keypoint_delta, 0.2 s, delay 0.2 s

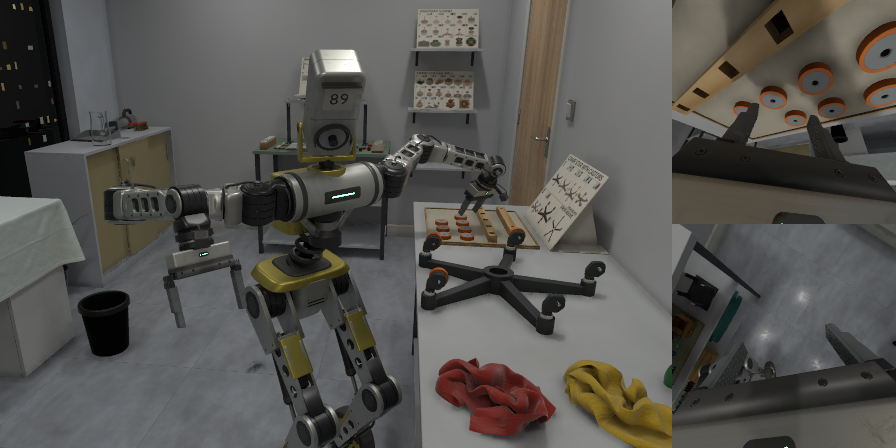R -227 451 865, 23 93 -30, -79 0 -61, 110. L 501 554 1879, -30 88 37, -81 -3 -58, 68. Base. Camera 634, 0 31 95, 100 0 0

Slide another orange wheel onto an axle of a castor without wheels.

R500500500 L503513520499498506496492510 B500500500
